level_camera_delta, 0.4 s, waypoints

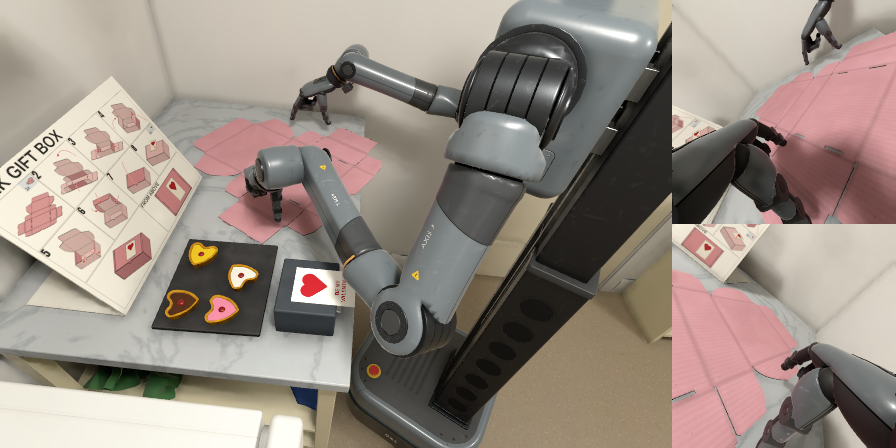R -43 593 1043, -8 100 2, -99 -9 13, 66, tips 17 -11 122, 29 101 125, 6 44 75, -13 40 67. L -123 593 653, -4 100 8, 49 9 -87, 65, tips 16 9 123, 28 -100 125, 6 -44 75, -13 -40 67. Base. Camera 646, 4 71 70, 100 -6 0

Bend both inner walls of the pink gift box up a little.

R537492493497491475491t500507502i500495500m500500500r500500501 L478491497478515489489t500488502i499511501m500500499r500499499 B500500500
